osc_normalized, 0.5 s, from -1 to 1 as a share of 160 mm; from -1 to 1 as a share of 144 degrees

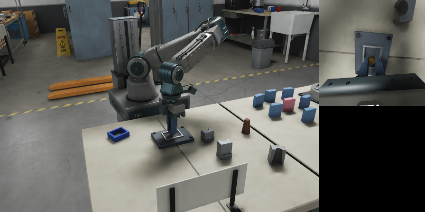R 443 -31 43, 0 0 -100, 100 7 0, 16. Base. Camera 1186 -413 537, -82 37 -43, 43 90 -4

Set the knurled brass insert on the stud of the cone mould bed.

[-0.001, -0.005, 0.025, 0.000, 0.000, 0.000, 1.00, 0.000, 0.000, 0.000]
